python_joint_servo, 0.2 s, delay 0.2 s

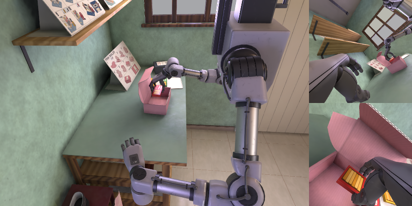R joints -13 24 120 15 -69 15, 413 -360 905, -1 0 -100, 100 -5 -1, 51, tips 15 14 124, 24 80 125, 5 80 125, -14 80 122, -34 74 110. L joints -8 43 99 133 -59 -91, 419 243 972, 33 -72 -61, -26 56 -79, 51, tips 15 -14 125, 24 -80 125, 5 -80 125, -14 -81 122, -35 -81 109. Torso joints 532. Base. Camera 214 819 1653, 15 -80 -58, -99 -16 -4
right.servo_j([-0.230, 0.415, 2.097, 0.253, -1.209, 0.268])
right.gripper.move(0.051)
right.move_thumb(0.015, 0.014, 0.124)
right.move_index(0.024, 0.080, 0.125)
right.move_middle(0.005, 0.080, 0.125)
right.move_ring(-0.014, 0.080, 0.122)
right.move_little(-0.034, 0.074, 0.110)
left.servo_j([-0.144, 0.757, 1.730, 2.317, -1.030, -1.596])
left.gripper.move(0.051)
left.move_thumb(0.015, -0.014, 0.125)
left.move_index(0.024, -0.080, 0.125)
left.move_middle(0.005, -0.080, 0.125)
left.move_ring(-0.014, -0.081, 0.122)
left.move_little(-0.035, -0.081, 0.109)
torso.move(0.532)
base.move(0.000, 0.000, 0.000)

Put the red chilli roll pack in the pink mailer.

right.servo_j([-0.224, 0.233, 1.888, 0.141, -1.016, 0.141])
right.gripper.move(0.036)
right.move_thumb(0.016, 0.029, 0.122)
right.move_index(0.023, 0.072, 0.124)
right.move_middle(0.005, 0.075, 0.124)
right.move_ring(-0.014, 0.078, 0.122)
left.servo_j([-0.143, 0.755, 1.729, 2.316, -1.031, -1.595])
left.move_index(0.024, -0.080, 0.126)
